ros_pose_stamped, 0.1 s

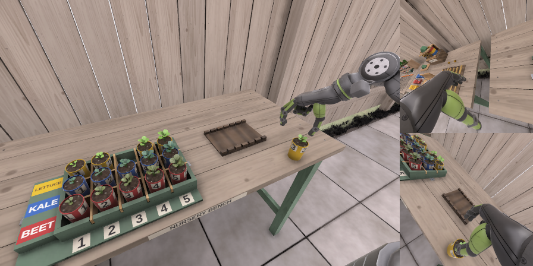R 380 -501 964, -1 8 -100, 92 40 2, 68, tips 15 6 124, 23 88 125, 7 88 125, -10 40 66, -22 39 60. L 350 460 1040, 1 -1 -100, -82 -58 0, 96, tips 15 12 123, 21 -106 124, 4 -106 125, -13 -107 122, -28 -104 102. Base. Head -25 38. Camera 98 -37 1285, 72 -33 -61, -42 -91 0
right_pose: {position: {x: 0.3800, y: -0.5012, z: 0.9636}, orientation: {x: -0.547, y: -0.836, z: -0.031, w: 0.027}}
right_gripper: {position: 0.0675}
right_thumb: {thumb_x: 0.0152, thumb_y: 0.0057, thumb_z: 0.1244}
right_index: {index_x: 0.0234, index_y: 0.0882, index_z: 0.1254}
right_middle: {middle_x: 0.0065, middle_y: 0.0882, middle_z: 0.1252}
right_ring: {ring_x: -0.0099, ring_y: 0.0400, ring_z: 0.0663}
right_little: {little_x: -0.0215, little_y: 0.0392, little_z: 0.0598}
left_pose: {position: {x: 0.3498, y: 0.4596, z: 1.0395}, orientation: {x: 0.887, y: -0.461, z: 0.005, w: 0.000}}
left_gripper: {position: 0.0960}
left_thumb: {thumb_x: 0.0151, thumb_y: 0.0120, thumb_z: 0.1231}
left_index: {index_x: 0.0211, index_y: -0.1057, index_z: 0.1242}
left_middle: {middle_x: 0.0040, middle_y: -0.1062, middle_z: 0.1253}
left_ring: {ring_x: -0.0125, ring_y: -0.1069, ring_z: 0.1215}
left_little: {little_x: -0.0281, little_y: -0.1044, little_z: 0.1022}
base: {forward: 0.0000, left: 0.0000, turn_left: 0.000}
head: {pan: -0.432, tilt: 0.658}

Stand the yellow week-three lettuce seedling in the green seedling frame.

right_pose: {position: {x: 0.3769, y: -0.5346, z: 0.9565}, orientation: {x: -0.552, y: -0.833, z: -0.027, w: 0.026}}
right_gripper: {position: 0.0674}
right_thumb: {thumb_x: 0.0153, thumb_y: 0.0055, thumb_z: 0.1243}
right_index: {index_x: 0.0234, index_y: 0.0885, index_z: 0.1254}
right_middle: {middle_x: 0.0067, middle_y: 0.0884, middle_z: 0.1252}
right_ring: {ring_x: -0.0097, ring_y: 0.0401, ring_z: 0.0667}
right_little: {little_x: -0.0204, little_y: 0.0392, little_z: 0.0598}
left_pose: {position: {x: 0.3497, y: 0.4599, z: 1.0388}, orientation: {x: 0.888, y: -0.461, z: 0.004, w: 0.001}}
base: {forward: 0.0000, left: -0.0001, turn_left: 0.000}
